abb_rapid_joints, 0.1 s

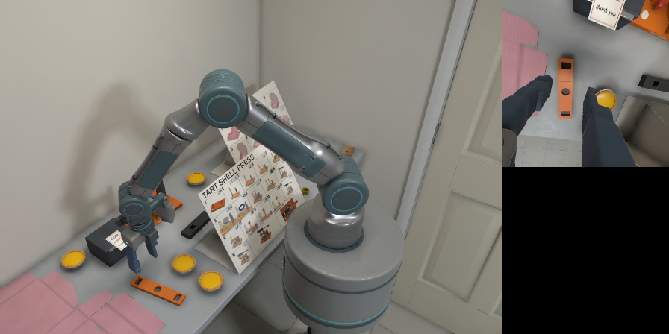R joints -22 43 102 -12 38 -129, 548 172 116, 1 -13 -99, -34 -93 12, 54. Torso joints 310. Base. Camera -8 939 1119, 24 -76 -60, -96 -30 0
MoveAbsJ [-21.6,42.6,102.4,-11.7,37.6,-129.2], vmax, fine, tool0;
g_MoveTo 54.1;
Set_torso [309.6];
Set_base [0.0,0.0,0.0];

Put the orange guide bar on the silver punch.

MoveAbsJ [-23.9,45.8,104.3,-10.3,33.3,-135.5], vmax, fine, tool0;
